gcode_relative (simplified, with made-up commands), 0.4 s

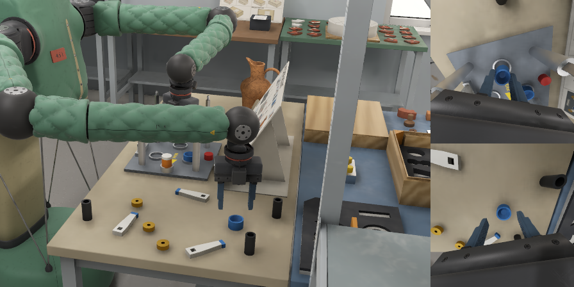R 916 -487 66, 0 0 -100, 94 34 0, 62. L 635 -131 65, -1 0 -100, 94 -33 0, 31. Camera 1192 -1592 752, -26 87 -42, 95 30 3

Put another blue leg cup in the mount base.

T1 G91 G1 X4.5 Y-4.2 Z-7.1 A0.0 B0.1 C0.3 S61.9
T2 G91 G1 X-0.5 Y-0.1 Z-0.8 A0.1 B-0.3 C0.0 S28.9
